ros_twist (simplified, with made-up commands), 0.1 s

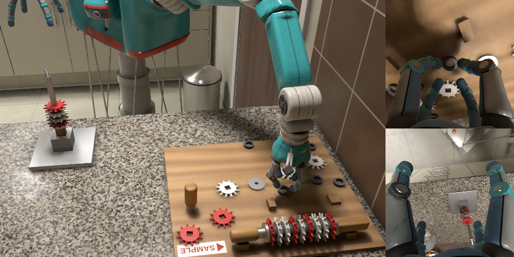R 349 60 1178, 0 0 -100, 0 100 0, 126, tips 0 -73 123, 72 0 123, 0 72 123, -72 0 123. L 169 795 928, -1 0 -100, 95 -30 -1, 35, tips 0 24 123, 24 0 123, 0 -24 123, -24 0 123. Base. Camera 801 1115 1568, -57 -57 -59, -70 71 0

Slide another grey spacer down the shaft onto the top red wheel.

right_twist: {linear: {x: 0.000, y: 0.000, z: 0.000}, angular: {x: 0.00, y: 0.00, z: 0.00}}
right_gripper: {position: 0.126}
right_thumb: {thumb_x: 0.000, thumb_y: 0.000, thumb_z: 0.000}
right_index: {index_x: 0.000, index_y: 0.000, index_z: 0.000}
right_middle: {middle_x: 0.000, middle_y: 0.000, middle_z: 0.000}
right_ring: {ring_x: 0.000, ring_y: 0.000, ring_z: 0.000}
left_twist: {linear: {x: 0.000, y: 0.001, z: -0.059}, angular: {x: 0.00, y: 0.00, z: 0.00}}
left_gripper: {position: 0.035}
left_thumb: {thumb_x: 0.000, thumb_y: 0.000, thumb_z: 0.000}
left_index: {index_x: 0.000, index_y: 0.000, index_z: 0.000}
left_middle: {middle_x: 0.000, middle_y: 0.000, middle_z: 0.000}
left_ring: {ring_x: 0.000, ring_y: 0.000, ring_z: 0.000}
cmd_vel: {linear: {x: 0.000, y: 0.000}, angular: {z: 0.00}}
